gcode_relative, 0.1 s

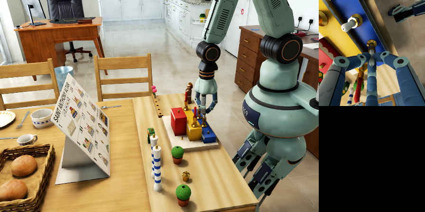R 293 32 139, -1 2 -100, -49 87 2, 4, tips 0 -11 146, 9 5 146, -8 5 146. Base. Camera 636 922 663, -15 -87 -47, -98 18 -2

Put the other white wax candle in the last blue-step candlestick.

G91 G1 X0.0 Y0.0 Z0.6 A0.0 B0.0 C0.0 S7.1
M100 (thumb) 0.0 -2.7 0.5
M100 (index) 3.2 2.1 0.6
M100 (middle) -3.2 2.1 0.6
